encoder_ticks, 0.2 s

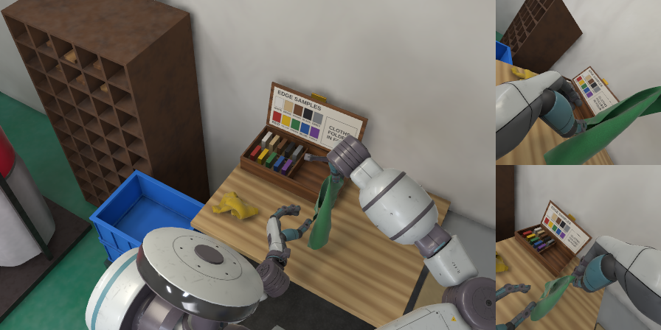R joints 115 40 -71 114 69 -88 57, 688 -49 392, 1 0 -100, 97 25 1, 0, tips 20 49 154, 31 61 154, 7 61 154. L joints 28 9 -42 132 -56 -78 130, 618 18 204, 92 -34 -18, -35 -94 -1, 36, tips 21 -30 153, 30 -86 155, 6 -86 155. Torso joints 486. Base. Camera -220 -305 1524, 54 34 -77, 52 -85 -1
3356,2508,1240,3347,2830,1046,2691,0,20,49,154,31,61,154,7,61,154,2363,2146,1572,3547,1412,1164,3531,36,21,-30,153,30,-86,155,6,-86,155,486,0,0,2048

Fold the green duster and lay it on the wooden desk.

3356,2508,1240,3348,2830,1046,2691,0,26,83,139,28,39,145,7,50,148,2381,2154,1560,3537,1418,1151,3543,36,22,-30,153,30,-87,154,6,-87,154,486,0,0,2048
